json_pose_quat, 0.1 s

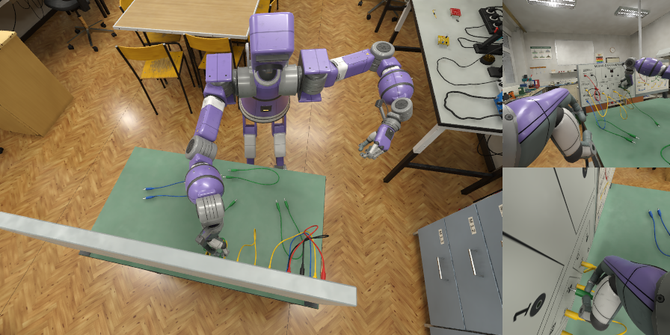R 723 -178 198, 52 48 -70, -18 -74 -64, 1, tips 17 35 107, 19 55 109, 6 46 62, -10 43 55. L 371 341 234, 21 -63 -75, -89 20 -42, 10, tips 17 -29 107, 18 -64 108, 6 -44 74, -10 -41 66. Base. Camera 855 -52 1018, -49 -3 -87, 2 100 -4
{"right": {"position": [0.723, -0.178, 0.198], "rotation": [0.310, -0.906, 0.177, -0.227], "gripper": 0.001, "thumb": [0.017, 0.035, 0.107], "index": [0.019, 0.055, 0.109], "middle": [0.006, 0.046, 0.062], "ring": [-0.010, 0.043, 0.055]}, "left": {"position": [0.371, 0.341, 0.234], "rotation": [0.098, 0.533, -0.769, 0.339], "gripper": 0.010, "thumb": [0.017, -0.029, 0.107], "index": [0.018, -0.064, 0.108], "middle": [0.006, -0.044, 0.074], "ring": [-0.010, -0.041, 0.066]}, "base": [0.000, 0.000, 0.000]}

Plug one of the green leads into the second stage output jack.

{"right": {"position": [0.726, -0.179, 0.199], "rotation": [0.311, -0.903, 0.178, -0.236], "gripper": 0.000, "thumb": [0.018, 0.047, 0.100], "index": [0.021, 0.042, 0.100]}, "left": {"position": [0.370, 0.340, 0.234], "index": [0.017, -0.064, 0.108], "middle": [0.007, -0.044, 0.074]}}
